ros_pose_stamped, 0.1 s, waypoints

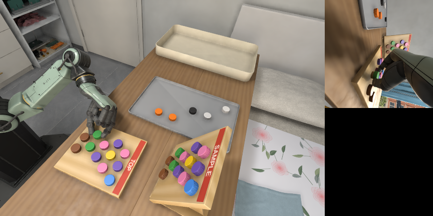R 457 123 47, 12 -75 -65, 99 12 4, 13, tips 21 34 149, 20 79 150, 8 54 76, -14 52 67. Base. Camera 768 -104 574, -21 61 -76, 92 39 5
pose: {position: {x: 0.4567, y: 0.1230, z: 0.0467}, orientation: {x: 0.607, y: 0.676, z: -0.265, w: 0.323}}
gripper: {position: 0.0134}
thumb: {thumb_x: 0.0205, thumb_y: 0.0342, thumb_z: 0.1487}
index: {index_x: 0.0203, index_y: 0.0790, index_z: 0.1500}
middle: {middle_x: 0.0084, middle_y: 0.0545, middle_z: 0.0758}
ring: {ring_x: -0.0135, ring_y: 0.0519, ring_z: 0.0671}
base: {forward: 0.0000, left: 0.0000, turn_left: 0.000}

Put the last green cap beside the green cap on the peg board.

pose: {position: {x: 0.4567, y: 0.1231, z: 0.0386}, orientation: {x: 0.605, y: 0.676, z: -0.266, w: 0.325}}
thumb: {thumb_x: 0.0196, thumb_y: 0.0344, thumb_z: 0.1486}
index: {index_x: 0.0206, index_y: 0.0795, index_z: 0.1498}
middle: {middle_x: 0.0084, middle_y: 0.0546, middle_z: 0.0758}
ring: {ring_x: -0.0135, ring_y: 0.0519, ring_z: 0.0670}
base: {forward: -0.0004, left: 0.0000, turn_left: 0.000}
